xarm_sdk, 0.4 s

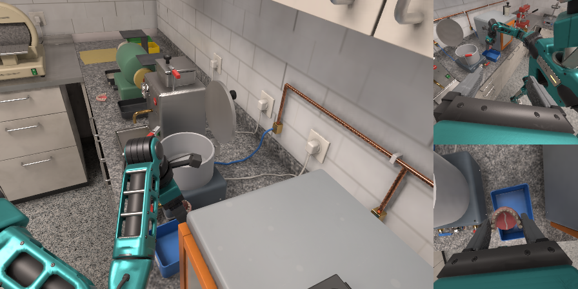R 318 -471 147, 24 -21 -95, -66 -75 0, 64. L 311 81 434, -24 -86 -45, -94 32 -12, 94. Camera -110 -690 706, 77 23 -60, 33 -94 6
right.set_servo_cartesian([318.5, -471.4, 146.8, -179.9, -18.4, -41.7])
right.set_gripper_position(580)
left.set_servo_cartesian([311.4, 80.9, 433.7, -164.6, -62.1, -122.6])
left.set_gripper_position(850)

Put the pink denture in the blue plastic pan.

right.set_servo_cartesian([297.5, -480.0, 94.6, -180.1, -15.3, -41.3])
right.set_gripper_position(548)
left.set_servo_cartesian([311.5, 81.0, 433.8, -164.6, -62.1, -122.6])
